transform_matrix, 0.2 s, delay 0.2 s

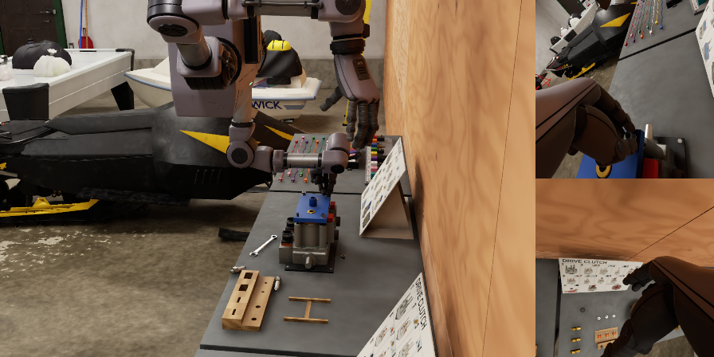R 377 -456 1452, -40 23 -89, 71 -54 -46, 96, tips 15 -12 123, 26 105 124, 5 106 125, -16 106 122, -40 102 103. L 278 376 991, 0 0 -100, 55 -83 0, 6, tips 15 -33 124, 21 -56 126, 5 -52 124, -11 -40 59, -27 -37 54. Base. Camera 432 -1629 1753, -17 93 -33, 99 17 -2
right matrix: 0.584 0.708 -0.398 0.377 0.811 -0.538 0.232 -0.456 -0.049 -0.458 -0.888 1.452; gripper: 0.096; thumb: 0.015 -0.012 0.123; index: 0.026 0.105 0.124; middle: 0.005 0.106 0.125; ring: -0.016 0.106 0.122; little: -0.040 0.102 0.103
left matrix: 0.835 0.551 -0.002 0.278 0.551 -0.835 0.002 0.376 0.000 -0.003 -1.000 0.991; gripper: 0.006; thumb: 0.015 -0.033 0.124; index: 0.021 -0.056 0.126; middle: 0.005 -0.052 0.124; ring: -0.011 -0.040 0.059; little: -0.027 -0.037 0.054
base: 0.000 0.000 0.000

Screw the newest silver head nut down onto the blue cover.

right matrix: 0.584 0.708 -0.398 0.377 0.811 -0.538 0.232 -0.456 -0.050 -0.457 -0.888 1.452
left matrix: 0.995 0.096 -0.002 0.278 0.096 -0.995 -0.005 0.375 -0.002 0.004 -1.000 0.990; gripper: 0.000; thumb: 0.017 -0.045 0.121; index: 0.020 -0.044 0.122; middle: 0.005 -0.047 0.122; ring: -0.012 -0.042 0.056; little: -0.027 -0.039 0.052
